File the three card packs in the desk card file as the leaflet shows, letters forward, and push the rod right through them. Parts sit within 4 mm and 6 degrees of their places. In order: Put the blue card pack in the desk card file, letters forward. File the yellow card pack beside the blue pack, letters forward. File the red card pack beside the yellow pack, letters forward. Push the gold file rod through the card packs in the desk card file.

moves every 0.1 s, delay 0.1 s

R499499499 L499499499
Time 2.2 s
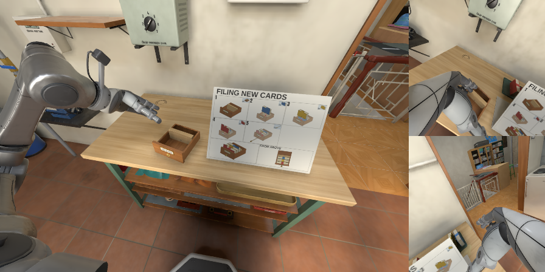C544 R625544324455564562586512550104t509490633i525612635m507613635r489613631e657567222 L463570347578562510538466414104t509510633i525388635m506387635r489387631e369583297

R499497499 L499497499
R499492499e500493501 L499493499e501494500
R500486499e500487500 L500487499e501488500
R500480498e500480500 L500480499e500481500
R499476498e500476500 L499475499e500477502
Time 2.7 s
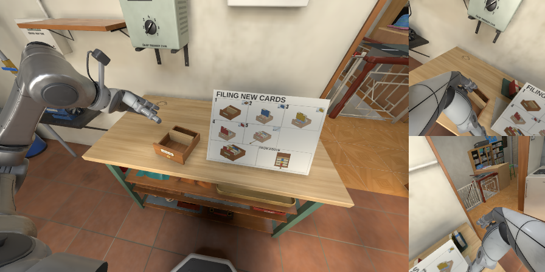C544 R625544324455564562586513550104t509490633i525612635m507613635r489613631e657567222 L463570347578562510538466414104t509510633i525388635m506387635r489387631e369583297

R499471499e501472502 L499472499e501474503
R499472499e501473502 L499473499e501475502
R499476499e500476500 L499476499e500477501
R499479499e500480500 L499479499e500480500
R499479499e500480500 L500479499e501481500
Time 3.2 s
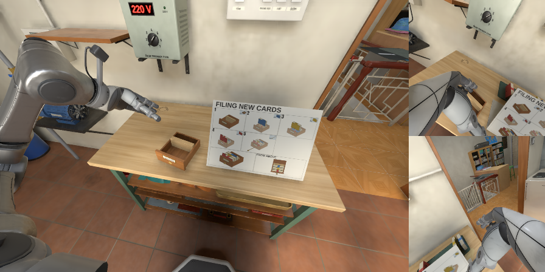C544 R625543324455564562586512550104t509490633i525612635m507613635r489613631e657565222 L463568347578562510538466414104t509510633i525388635m506387635r489387631e369582298

R500476499e500477500 L500476499e501478501
R500476499e500477500 L499476499e500477500
R499476498e500477500 L499477499e500478500
R499477498e500477500 L499477499e500478500
R499477499e500477500 L499477499e500478500
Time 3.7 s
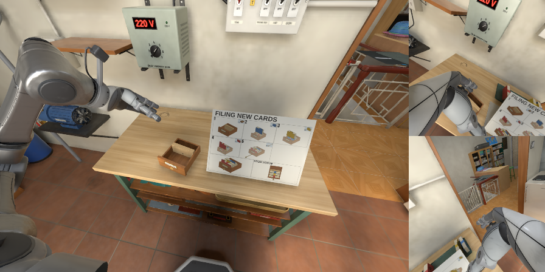C544 R625543323455564562586513550104t509490633i525612635m507613635r489613631e657565222 L463568347578562510538466414104t509510633i525388635m506387635r489387631e369582298

R499477499e500477501 L499477499e500478500
R499478499e500478501 L500478499e501479500
R499481499e500481500 L500481499e501482499
R499487499e499486499 L499487498e500487497
R499493498 L499494498
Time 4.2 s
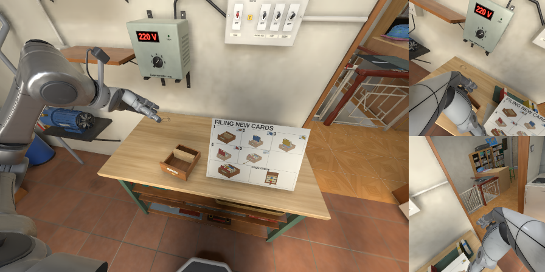C544 R625545324455564562586513550104t509490633i525612635m507613635r489613631e657567222 L463570347578562510538466414104t509510633i525388635m506387635r489387631e369583297

hold
hold
hold
hold
hold
B498497504
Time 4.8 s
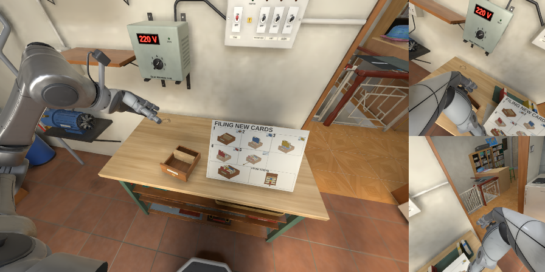C544 R625545323455564562586513550104t509490633i525612635m507613635r489613631e657567222 L463570347578562510538466414104t509510633i525388635m506387635r489387631e369583297

B495491512
B492483523
B488475533
B485467542
R503500498 B482461550
